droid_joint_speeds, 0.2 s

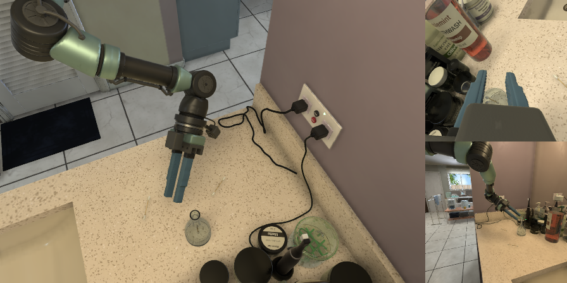R joints 67 80 -121 94 -150 93 -13, 449 -338 156, 8 -82 -57, -83 26 -49, 26. Torso joints 806. Camera 635 -546 762, -22 50 -83, 92 38 -1

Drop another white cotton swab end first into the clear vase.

[0.09, -0.08, 0.09, 0.04, 0.05, 0.07, 0.64, 0.68, 0.001]
